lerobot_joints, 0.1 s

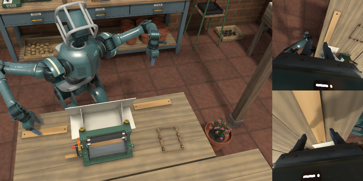R joints 78 135 -101 128 -70 60 104, 169 -444 61, 22 35 -91, -84 54 0, 78. L joints 129 66 -99 106 -67 111 -76, 377 330 315, 0 0 -100, 87 -49 0, 38. Torso joints 345. Base. Camera 1187 -665 1372, -47 50 -73, 69 72 5
{"right_j1.pos": 77.9, "right_j2.pos": 135.2, "right_j3.pos": -101.5, "right_j4.pos": 127.8, "right_j5.pos": -70.2, "right_j6.pos": 60.4, "right_j7.pos": 104.4, "right_grip.pos": 71, "left_j1.pos": 128.7, "left_j2.pos": 66.4, "left_j3.pos": -98.6, "left_j4.pos": 106.4, "left_j5.pos": -66.8, "left_j6.pos": 111.4, "left_j7.pos": -76.4, "left_grip.pos": 35, "t1.pos": 345.2, "forward.pos": 0.0, "left.pos": 0.0, "turn_left.pos": 0.0}

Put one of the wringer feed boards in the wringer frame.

{"right_j1.pos": 77.8, "right_j2.pos": 134.7, "right_j3.pos": -102.2, "right_j4.pos": 128.0, "right_j5.pos": -70.7, "right_j6.pos": 59.6, "right_j7.pos": 104.9, "right_grip.pos": 71, "left_j1.pos": 128.7, "left_j2.pos": 66.4, "left_j3.pos": -98.6, "left_j4.pos": 106.4, "left_j5.pos": -66.8, "left_j6.pos": 111.4, "left_j7.pos": -76.4, "left_grip.pos": 35, "t1.pos": 345.2, "forward.pos": 0.1, "left.pos": 0.1, "turn_left.pos": 0.0}
